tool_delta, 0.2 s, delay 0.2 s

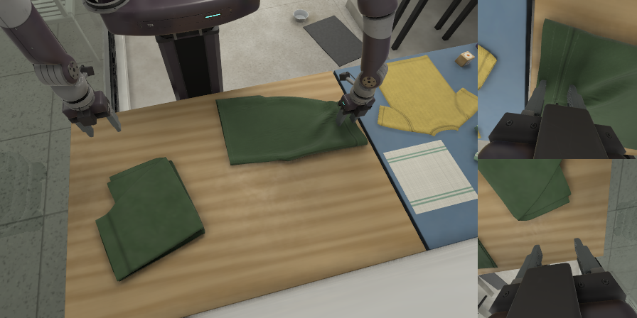R -385 656 427, -1 100 0, -97 -1 -24, 65. L 375 819 565, -1 100 -1, -97 -1 -24, 44. Base. Camera 841, -1 89 45, 100 1 0

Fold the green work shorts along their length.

R500500500 L500499502 B500500500
